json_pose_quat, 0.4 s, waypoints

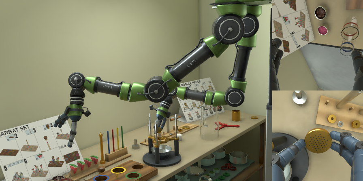R 553 -111 125, 34 -16 -93, -2 -99 16, 44, tips 0 -31 145, 12 31 147, -12 30 147. L 728 506 276, 47 14 -87, -80 49 -35, 126, tips 0 75 145, 12 -74 147, -12 -74 147. Base. Camera -222 1636 744, 45 -87 -20, -89 -45 -5
{"right": {"position": [0.553, -0.111, 0.125], "rotation": [0.082, 0.982, 0.005, 0.171], "gripper": 0.044, "thumb": [0.000, -0.031, 0.145], "index": [0.012, 0.031, 0.147], "middle": [-0.012, 0.030, 0.147]}, "left": {"position": [0.728, 0.506, 0.276], "rotation": [0.245, -0.501, 0.828, -0.063], "gripper": 0.126, "thumb": [0.000, 0.075, 0.145], "index": [0.012, -0.074, 0.147], "middle": [-0.012, -0.074, 0.147]}, "base": [0.000, 0.000, 0.000]}

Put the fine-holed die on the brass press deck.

{"right": {"position": [0.491, -0.004, 0.190], "rotation": [0.019, 0.985, 0.166, 0.039], "gripper": 0.029, "thumb": [0.000, -0.016, 0.141], "index": [0.012, 0.018, 0.144], "middle": [-0.012, 0.018, 0.144]}, "left": {"position": [0.728, 0.506, 0.275]}}
